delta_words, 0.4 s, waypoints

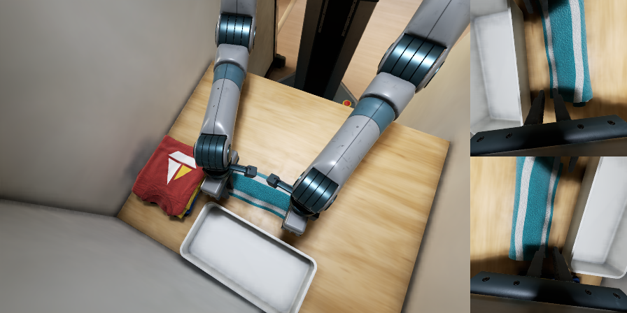R -119 757 151, -3 99 -14, -40 -14 -91, 21. L 64 762 63, -13 98 -13, 40 17 90, 20. Camera 812, -12 94 33, 99 12 0

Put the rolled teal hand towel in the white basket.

R right 5 up 30 away 10 tipaway 0 open 25 L right 5 up 30 away 20 tipleft 1 open 26
